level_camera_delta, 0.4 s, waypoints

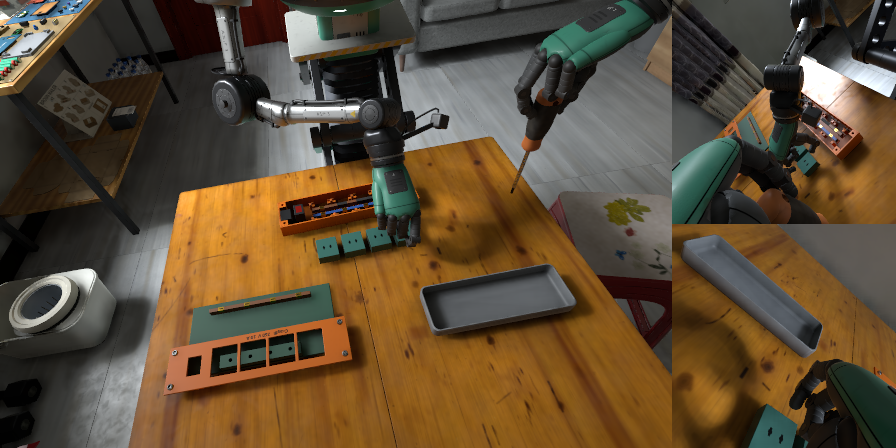R 74 531 417, 0 100 0, 18 0 -98, 32, tips 15 14 108, 16 79 109, 7 43 72, -10 40 63, -22 40 56. L 276 309 457, -3 100 -4, 100 3 1, 24, tips 14 -27 124, 23 -65 125, 6 -67 126, -10 -43 56, -21 -38 54. Base. Camera 1237, -8 77 64, 99 10 0

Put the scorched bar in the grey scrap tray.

R500464500500501499501t500500500i500500499m500501502r500500503l500500501 L500499501500500500486t503473491i498512496m499515494r501501500l501500500 B500500500
